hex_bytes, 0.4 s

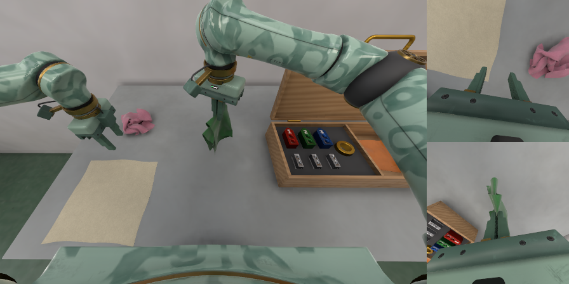R 14 294 308, 0 100 1, -89 -1 46, 3. L -318 368 273, 0 100 0, 1 0 100, 48. Base. Head 0 54. Camera 490, 0 81 58, 100 0 0

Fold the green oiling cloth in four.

80E7CD7CD817805849F2F800800800800800800906800800800800800
